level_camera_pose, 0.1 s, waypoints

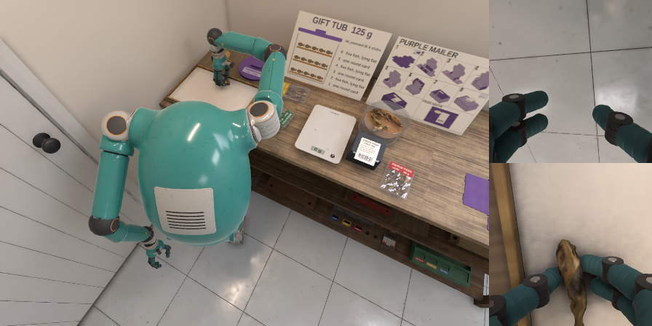R -131 891 1019, 7 100 -5, -50 -1 -87, 19, tips 0 -15 145, 12 16 146, -12 25 146. L -456 1338 221, 10 95 -31, 64 17 75, 39, tips 0 29 146, 12 -28 146, -12 -28 146. Base. Camera 1678, -2 86 51, 100 3 0
R467723505507600495450499413019t500500500i500500500m500500500 L386834305510595469564517575039t500500500i500500500m500500500 B500500500

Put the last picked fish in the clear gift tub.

R467718505508600495450500413002t500506498i500493498m500495499 B500500499
